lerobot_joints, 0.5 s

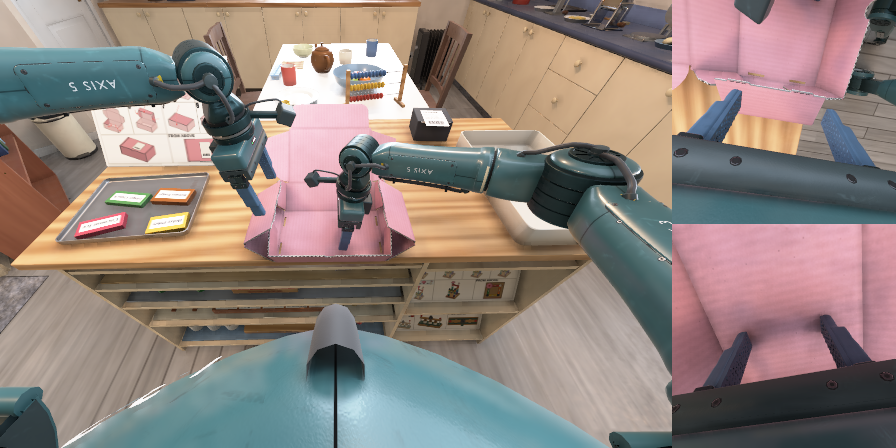R joints 81 17 -95 80 -94 74 -28, 495 -17 816, 0 13 -99, 100 1 0, 76. L joints 107 40 -105 101 -76 75 -35, 475 137 960, 6 -15 -99, -100 5 -7, 88. Torso joints 347. Base. Head 0 48. Camera 107 0 1273, 67 0 -74, 0 -100 0
{"right_j1.pos": 80.7, "right_j2.pos": 16.9, "right_j3.pos": -95.0, "right_j4.pos": 79.7, "right_j5.pos": -94.0, "right_j6.pos": 74.5, "right_j7.pos": -27.5, "right_grip.pos": 69, "left_j1.pos": 107.1, "left_j2.pos": 39.8, "left_j3.pos": -104.7, "left_j4.pos": 100.6, "left_j5.pos": -76.1, "left_j6.pos": 75.0, "left_j7.pos": -35.1, "left_grip.pos": 80, "t1.pos": 347.3, "forward.pos": 0.0, "left.pos": 0.0, "turn_left.pos": 0.0, "pan.pos": -0.1, "tilt.pos": 48.1}

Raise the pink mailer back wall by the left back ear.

{"right_j1.pos": 80.2, "right_j2.pos": 16.7, "right_j3.pos": -95.2, "right_j4.pos": 79.1, "right_j5.pos": -93.9, "right_j6.pos": 74.1, "right_j7.pos": -28.0, "right_grip.pos": 70, "left_j1.pos": 100.1, "left_j2.pos": 19.6, "left_j3.pos": -104.3, "left_j4.pos": 65.1, "left_j5.pos": -71.0, "left_j6.pos": 81.0, "left_j7.pos": -50.5, "left_grip.pos": 99, "t1.pos": 346.5, "forward.pos": 0.0, "left.pos": 0.0, "turn_left.pos": 0.0, "pan.pos": -0.1, "tilt.pos": 48.1}
